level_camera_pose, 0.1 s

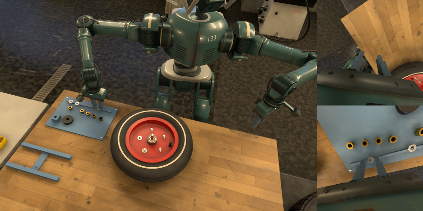R -266 854 715, 1 100 0, -95 1 32, 30. L 440 699 529, -1 100 0, -83 -1 -56, 39. Base. Camera 894, 4 76 65, 100 -5 0
R433714429501600500405501532030 L610675382499600500417499444039 B500500500

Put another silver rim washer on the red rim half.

R434717429501600500405501532030
